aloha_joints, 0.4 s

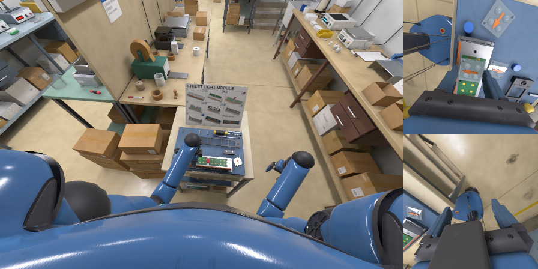R joints 33 -5 117 0 -113 0, 345 -387 99, 0 0 -100, -54 -84 0, 94. L joints -23 1 107 0 -107 -67, 407 79 70, 0 0 -100, 100 0 0, 57. Torso joints 833. Base. Camera 100 6 845, 53 5 -84, 9 -100 0
[-0.397, 0.009, 1.864, 0.000, -1.875, -1.177, 0.61, 0.573, -0.079, 2.050, 0.000, -1.971, -0.005, 1.00, 0.833, 0.000, 0.000, 0.000]

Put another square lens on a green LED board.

[-0.379, 0.015, 1.914, 0.000, -1.932, -1.133, 0.61, 0.572, -0.079, 2.050, 0.000, -1.971, -0.005, 1.00, 0.833, 0.000, 0.000, 0.000]
